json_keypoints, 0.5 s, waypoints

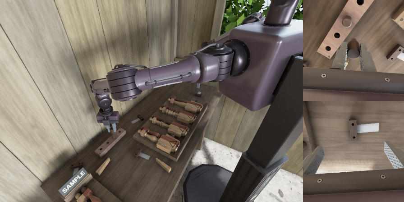R 539 -177 931, 0 1 -100, 58 -81 -1, 110. L 382 589 930, 1 1 -100, -47 -88 -1, 21. Base. Camera -259 608 1546, 74 -32 -59, -43 -90 -6
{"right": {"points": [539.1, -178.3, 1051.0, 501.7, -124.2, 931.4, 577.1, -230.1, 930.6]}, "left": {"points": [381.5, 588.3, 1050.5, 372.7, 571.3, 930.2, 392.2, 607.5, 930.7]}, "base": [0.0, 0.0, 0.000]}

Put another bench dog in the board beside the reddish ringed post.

{"right": {"points": [539.0, -178.5, 1051.0, 501.7, -124.5, 931.4, 577.1, -230.4, 930.7]}, "left": {"points": [347.6, 397.3, 1053.4, 340.7, 390.1, 933.4, 354.3, 405.1, 933.4]}}
